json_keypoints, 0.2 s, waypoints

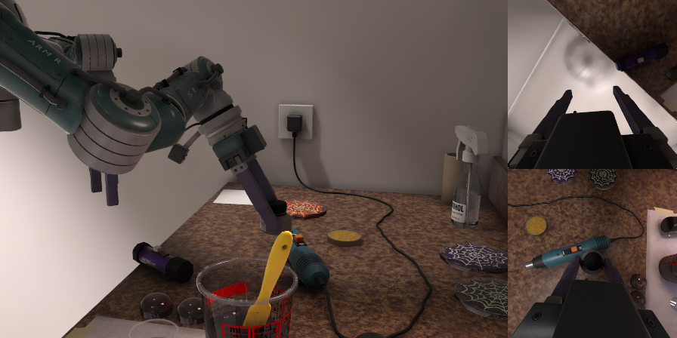R 426 -253 99, 37 -34 -86, -67 -74 1, 46. L 241 -14 106, 0 0 -100, 0 -100 0, 80. Camera 0 -880 359, 51 82 -24, 85 -53 0
{"right": {"points": [382.1, -211.4, 202.6, 448.3, -228.3, 98.7, 404.0, -276.8, 99.1]}, "left": {"points": [240.7, -14.4, 226.3, 240.5, -64.4, 106.3, 240.5, 35.6, 106.3]}}

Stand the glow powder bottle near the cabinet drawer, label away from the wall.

{"right": {"points": [387.1, -176.3, 201.7, 453.5, -172.7, 97.9, 432.7, -224.5, 97.8]}, "left": {"points": [240.8, -14.2, 226.1, 240.7, -64.4, 106.2, 240.7, 35.6, 106.1]}}
